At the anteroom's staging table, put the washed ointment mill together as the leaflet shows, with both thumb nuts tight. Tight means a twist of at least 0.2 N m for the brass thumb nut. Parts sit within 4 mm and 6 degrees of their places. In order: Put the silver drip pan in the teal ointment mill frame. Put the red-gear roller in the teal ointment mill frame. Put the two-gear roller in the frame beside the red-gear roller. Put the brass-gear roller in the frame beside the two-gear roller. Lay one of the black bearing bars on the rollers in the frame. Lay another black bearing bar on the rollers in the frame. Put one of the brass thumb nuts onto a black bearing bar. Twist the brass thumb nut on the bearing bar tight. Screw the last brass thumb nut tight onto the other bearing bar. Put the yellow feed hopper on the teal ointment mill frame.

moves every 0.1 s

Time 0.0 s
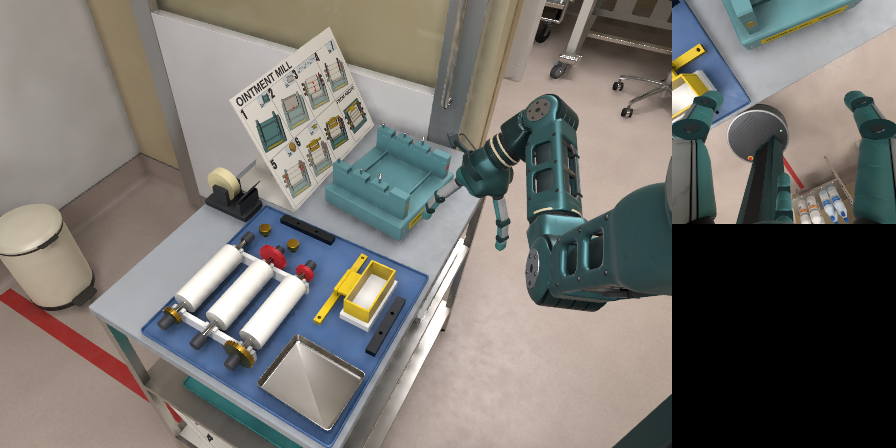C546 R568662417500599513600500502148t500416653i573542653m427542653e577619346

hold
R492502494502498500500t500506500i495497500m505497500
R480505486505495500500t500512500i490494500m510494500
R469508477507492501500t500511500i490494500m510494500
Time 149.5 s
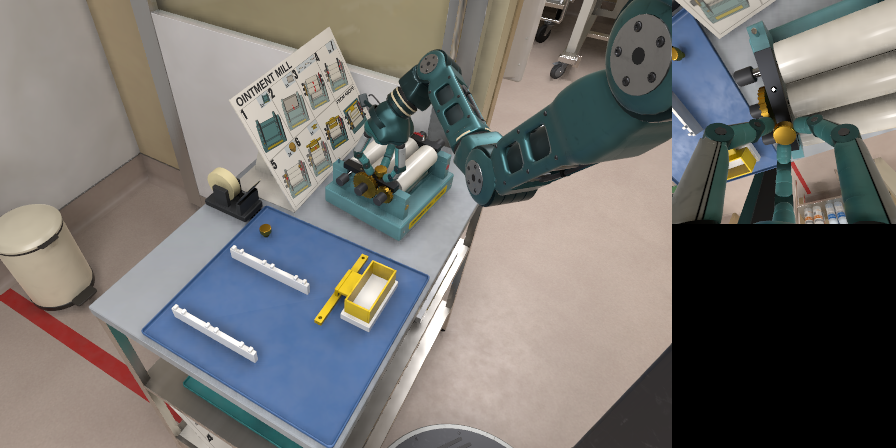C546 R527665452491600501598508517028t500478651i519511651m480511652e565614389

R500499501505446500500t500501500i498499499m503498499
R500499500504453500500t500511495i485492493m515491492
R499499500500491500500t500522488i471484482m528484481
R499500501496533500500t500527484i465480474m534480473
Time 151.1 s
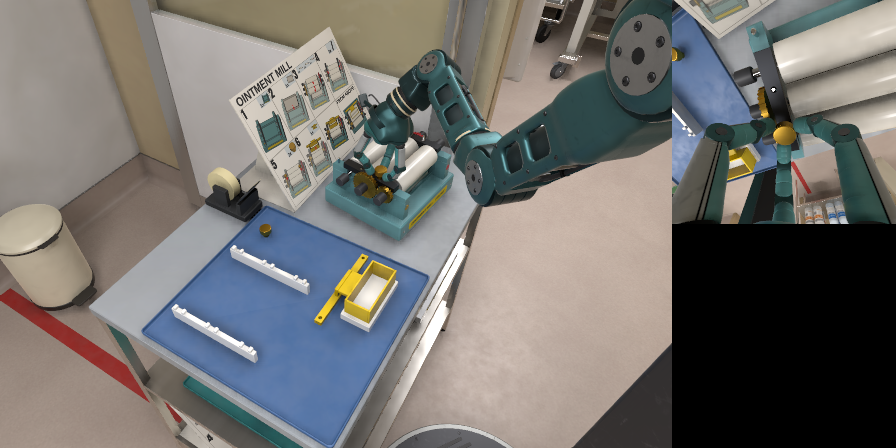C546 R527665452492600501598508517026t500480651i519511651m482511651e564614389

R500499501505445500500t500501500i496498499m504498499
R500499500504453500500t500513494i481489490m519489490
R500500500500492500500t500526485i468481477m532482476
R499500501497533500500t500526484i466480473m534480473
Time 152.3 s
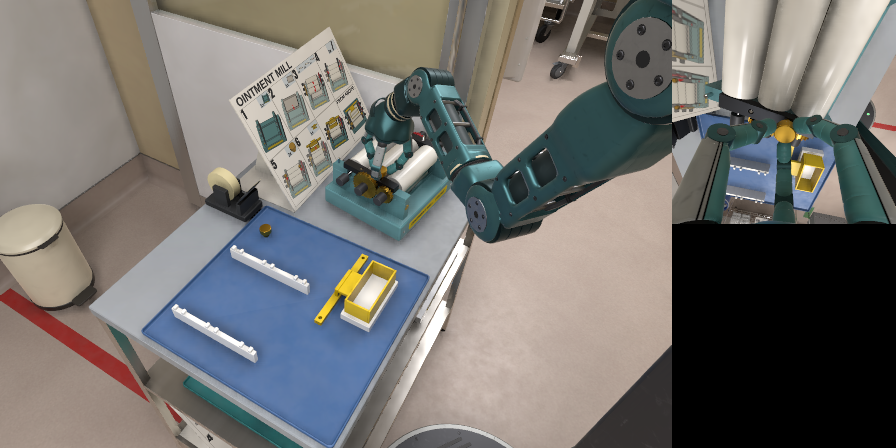C546 R527664453490599501561507421024t500481651i519511652m483510651e564621377

R500501500
hold
hold
Ri499500499
R500500499501488499500
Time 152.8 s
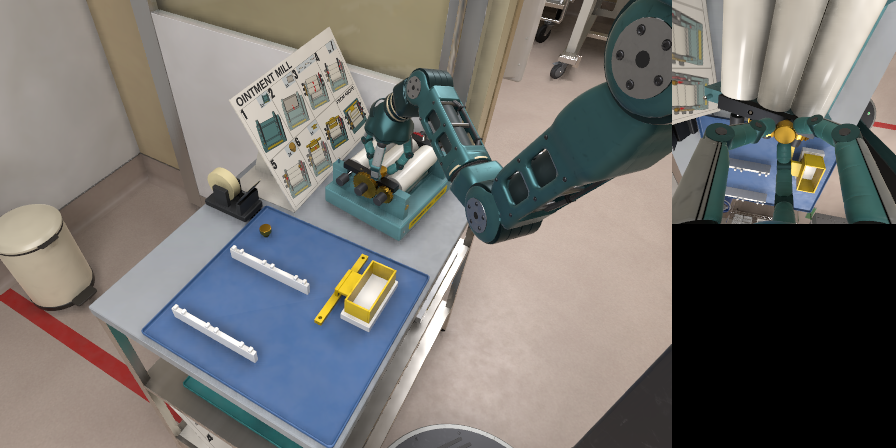C546 R527664452491600501563506423026t500479651i519511651m482510651e564621377

R500501499503465499500
R500501500504450500500t500501499
R500500501505446500500
R500499501505445500500i498499499
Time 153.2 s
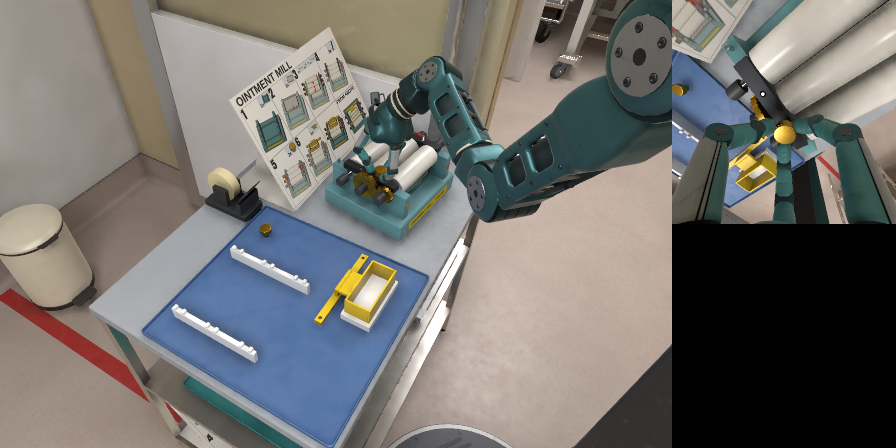C546 R527665452492600501599509486026t500480650i519511650m482510651e565617384

R500499501505445500500
R500500501505446500500t500495503i503502502m499501501
R500500501504446500500t500506498i489494496m513493494
R500499500502471500500t500518491i476486485m526485483
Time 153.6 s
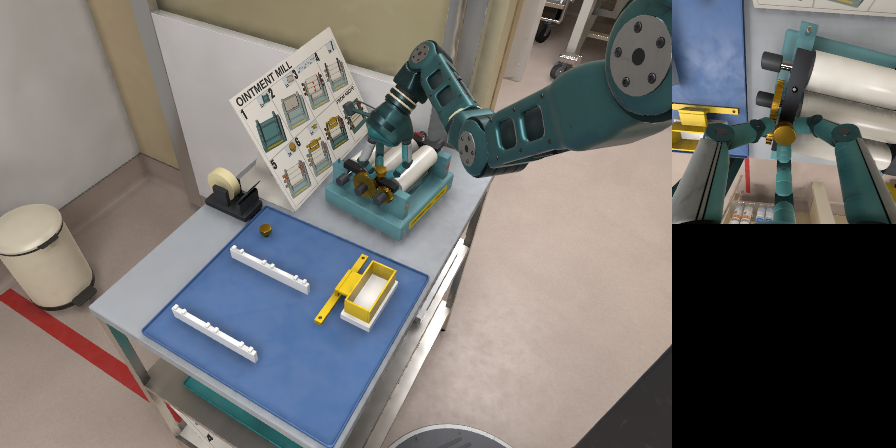C546 R527664452491600501580507560023t500481650i517510650m483510651e562608397

R499499501498515500500t500528484i466481475m535480473
R499499501496545500500t500524486
R500499500496554500500i469482477
R500499500496555500500t500523486
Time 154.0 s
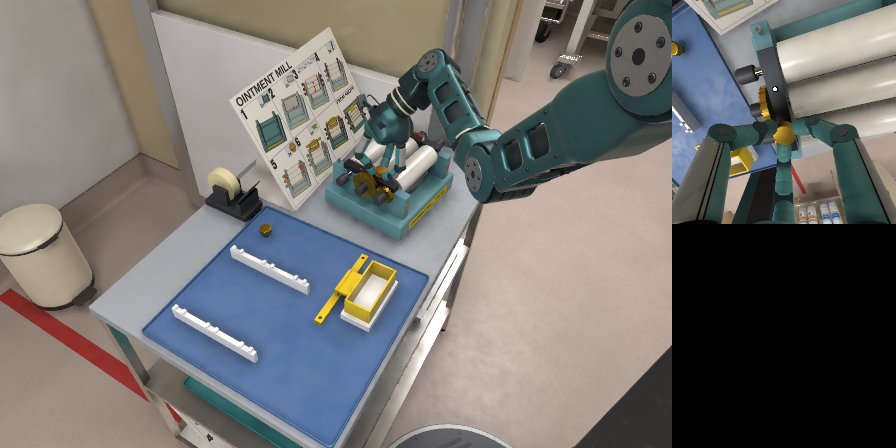C546 R527665452492600500600508500020t500483650i516509650m485509651e564614390

R500499500495555501500
R500499500495555501500t500512494i483490490m518490489
R500499499495555500500t500499500i500500501m501500500
R500499499498530500500i501500500m499500500
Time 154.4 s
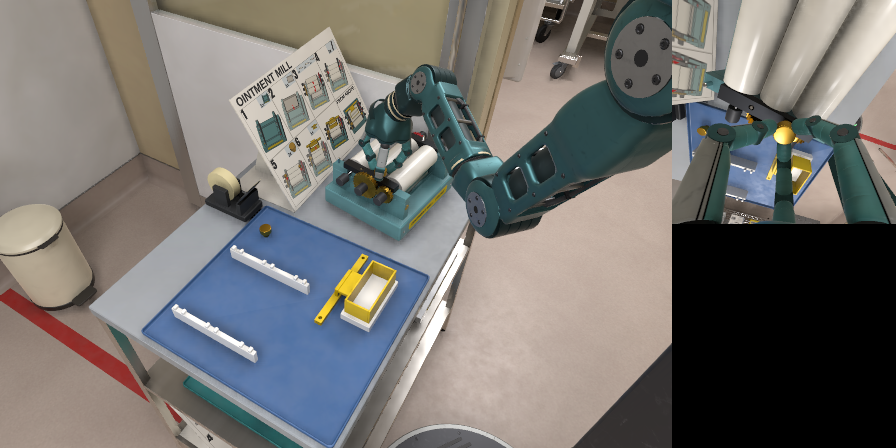C546 R527664452491600500570506429022t500481650i517510650m483510652e564620379

R500500499502485500500t500499500i501501500
R500501500504455500500m500500499
R500501501505446500500
R500500501505446500500
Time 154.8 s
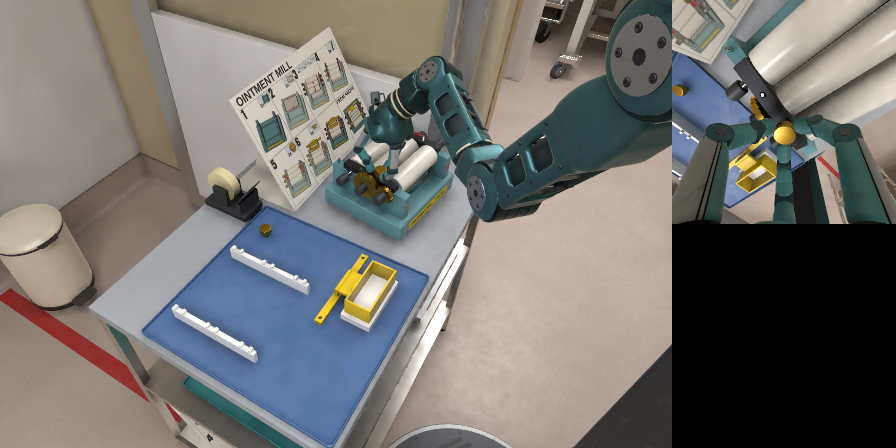C546 R527665452491600501599509485025t500480650i519511650m482510651e565617384

R500500500504445500500
R500499500504445500500t500501500i496498499m506497498
R500499500504445500500t500513495i482490491m520488489
R500499500502470500500t500523487i471483480m532482477
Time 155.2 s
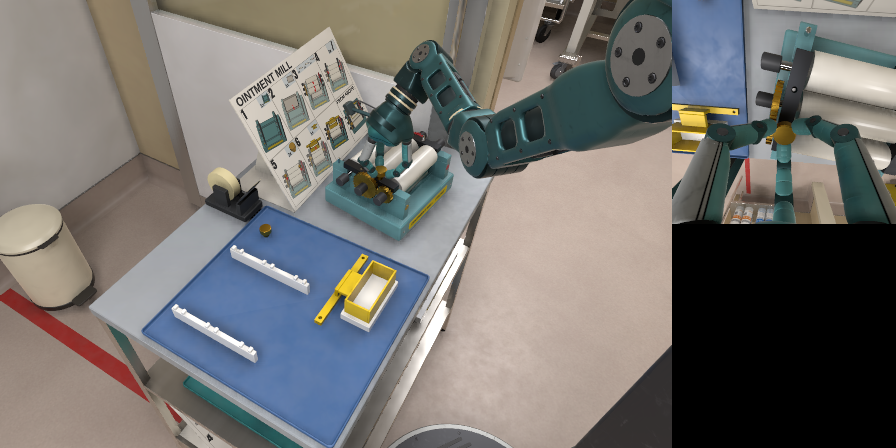C546 R527664452490600501580507560021t500482650i516509650m484509651e562608397

R499500500498514500500t500525486i469482477m533481474
R500500500496545500500
R500499500495555500500t500523486
R500500500495555500500
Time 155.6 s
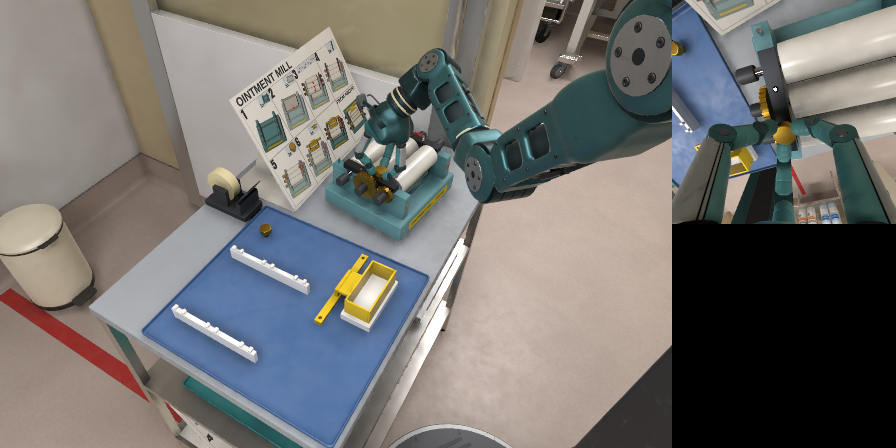C546 R527665452491600501600509501020t500483650i516509649m484509650e564614390

R500500500495555500500
R500499499495555501500t500512494i484491491m518490490
R500499499495556501500t500500501i500500501m501500500
R499499499498531501500t500499500i501500500m499500500
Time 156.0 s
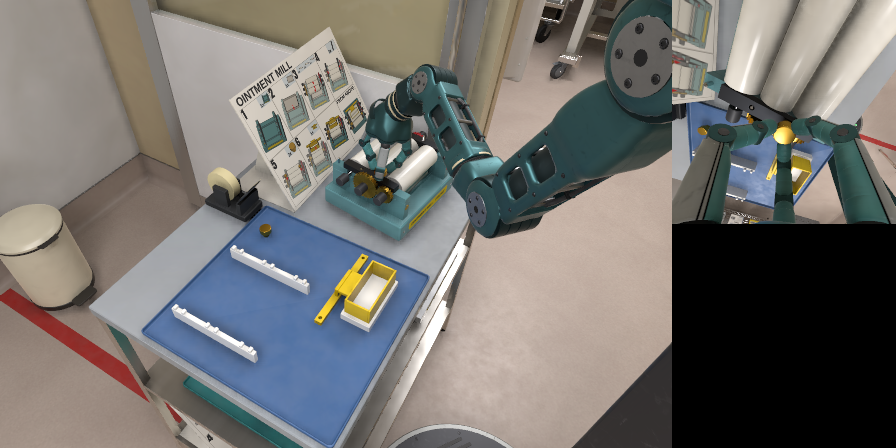C546 R527664453491600500571507429022t500481651i517510650m483510652e564620379

R499500499502486500500t500499499i501501500m499500499
R500501499504456499500t500499499
R500501501505446499500
R500501501505445500500
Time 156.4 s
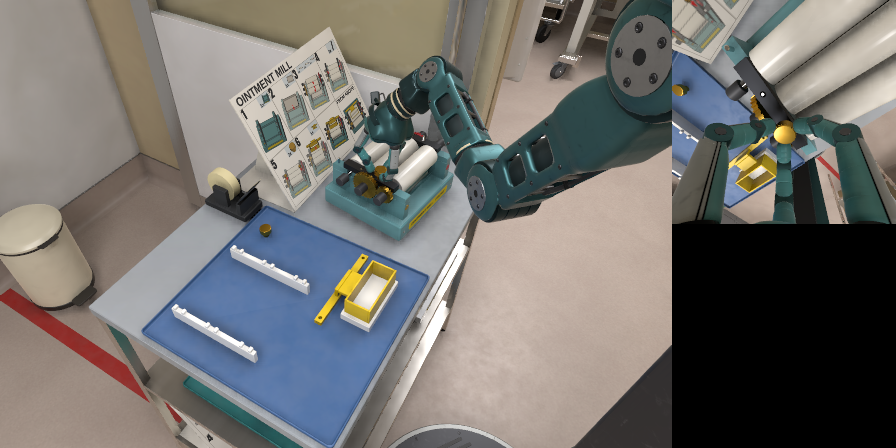C546 R527664452491600501599509485025t500480650i519511650m482510651e565617384

R500500501504445500500
R500499500504445500500t500500503i504503503m497502502
R500499500505446500500
Rt500501502i504502502
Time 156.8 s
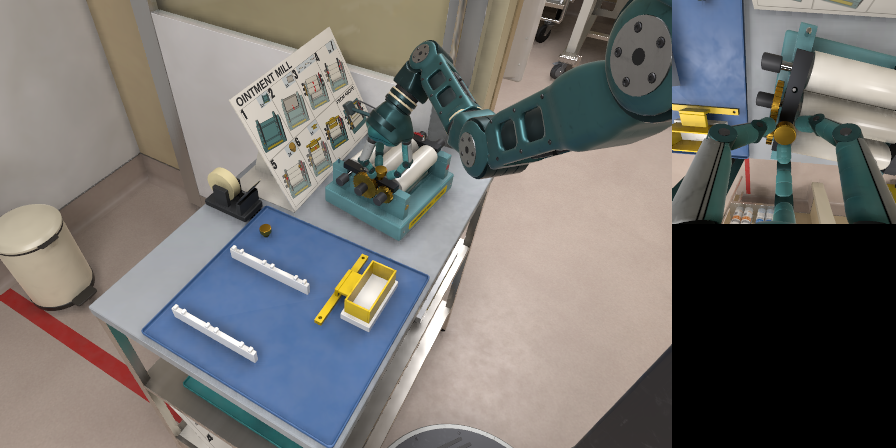C546 R527664452490600501580507560030t500480653i522513652m480512652e562608397

R500500501498514500500t500510496i486492494m514492494
R501500500495545500500t500501500i498499500m502499500
R501499499495554500500i497498500m499501500
R500499499495555500500t500508496i493496497m510494495
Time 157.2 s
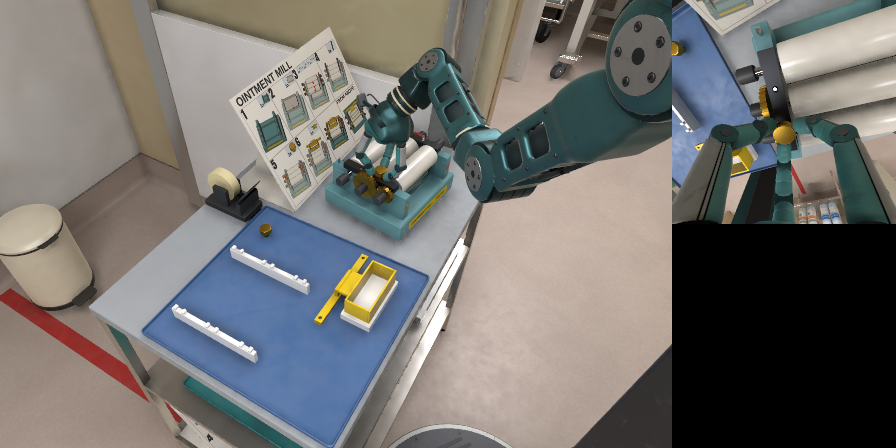C546 R527664452491600500600509500025t500480653i518510652m481511652e564614390

R500500499495555500500t500519490i480488488m522487487
R500501500495554500500t500509496i490494495m510494495
R500501500496555500500t500498501i501501500m497502501
R500500499498542500500t500497501i502501501
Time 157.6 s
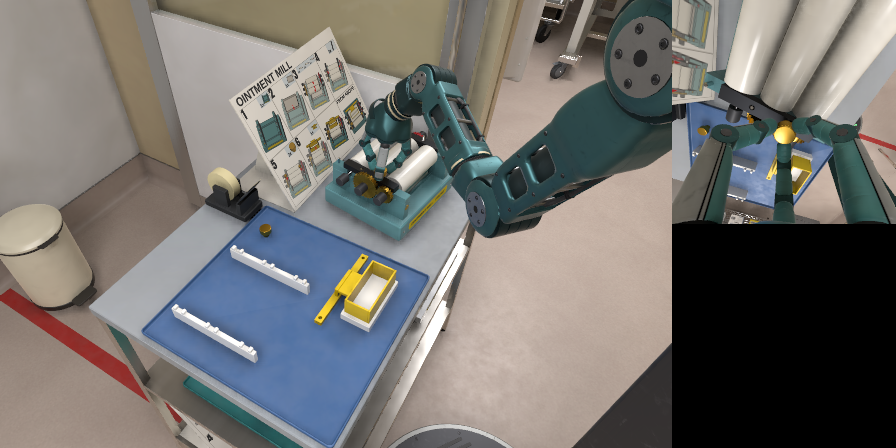C546 R527664453491600500569506427024t500481652i518510651m482510651e564620379

R500500499499520501500t500496501i503502501m496502501
Rt500497500i503502500
Rt500497500i503502500m496502501
Rt500496500
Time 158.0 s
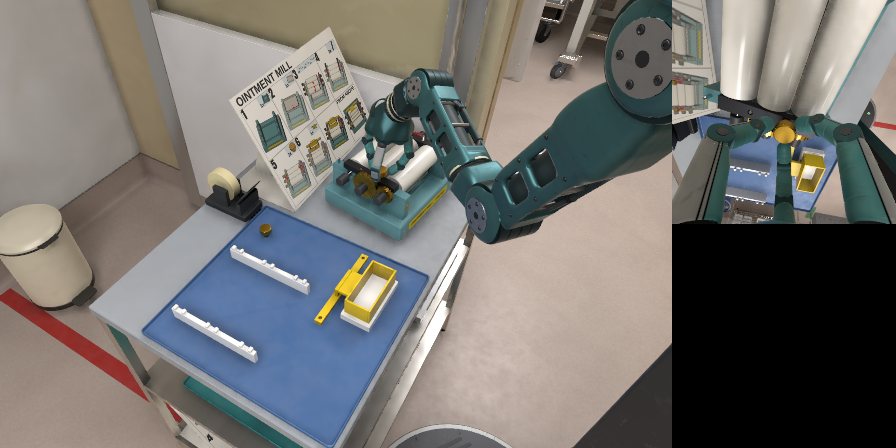C546 R527664453490600501561506421032t500477653i521512652m479512652e564621377

hold
R500500499501488499500
R500500499503466499500
R500500501504450500500
